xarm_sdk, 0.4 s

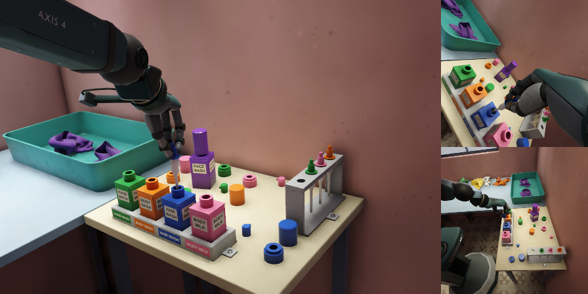R 508 158 993, 11 0 -99, 93 35 10, 4, tips 15 36 124, 24 53 125, 6 58 125. Base. Camera 7 -395 1269, 71 61 -35, 63 -78 -7
arm.set_servo_cartesian([507.9, 157.7, 992.9, 174.1, 2.5, 110.5])
arm.set_gripper_position(39)
arm.move_thumb(15.1, 36.3, 124.0)
arm.move_index(23.9, 53.3, 125.1)
arm.move_middle(5.7, 58.2, 125.3)
base.move(0.0, 0.0, 0.0)

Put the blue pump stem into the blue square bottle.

arm.set_servo_cartesian([508.1, 158.1, 943.1, 174.1, 2.4, 110.5])
arm.set_gripper_position(0)
arm.move_thumb(14.2, 45.3, 121.5)
arm.move_index(23.4, 51.1, 124.0)
arm.move_middle(5.5, 51.1, 122.2)
base.move(0.1, 0.0, 0.0)
